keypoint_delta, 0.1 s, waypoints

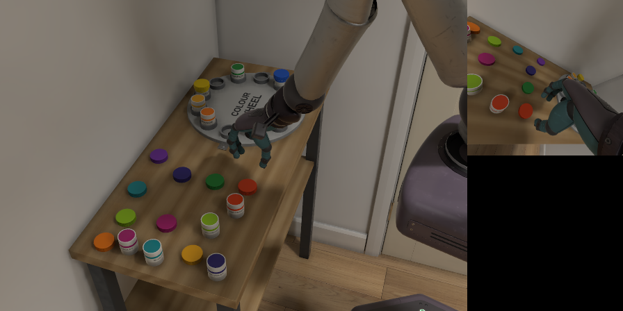R 6 760 850, 0 100 0, -79 0 62, 48, tips 15 15 124, 24 79 126, 6 79 125, -10 41 66, -21 39 59. Base. Camera 848, -3 66 75, 100 4 0

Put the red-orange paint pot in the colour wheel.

R479500466508499501495500498t500500500i500500500m500500500r500500499l499501499 B500499500
